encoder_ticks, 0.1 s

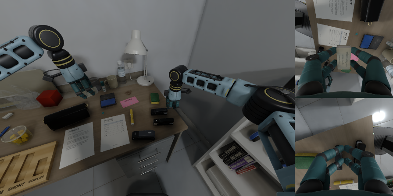R joints 94 28 -99 74 96 -85 -139, 558 -143 90, -1 0 -100, -100 -7 1, 0, tips 18 -6 130, 19 7 130, -19 7 130, -19 -7 130. L joints 110 58 -89 93 105 -99 -113, 498 274 253, 7 -13 -99, 87 49 0, 29, tips 19 22 131, 19 -23 131, -19 -23 131, -19 22 131. Torso joints 583. Base. Head 0 42. Camera 138 1 540, 74 0 -67, 0 -100 0
3122,2366,927,2886,3143,1079,466,0,18,-6,130,19,7,130,-19,7,130,-19,-7,130,3299,2706,1030,3102,3248,923,758,29,19,22,131,19,-23,131,-19,-23,131,-19,22,131,583,0,0,2048,2049,2525

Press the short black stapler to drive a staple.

3121,2315,927,2798,3146,1078,423,0,18,-4,129,19,3,129,-19,3,129,-19,-4,129,3298,2709,1030,3107,3248,926,759,14,19,16,129,18,-14,128,-20,-14,129,-20,13,128,585,0,0,2048,2050,2525
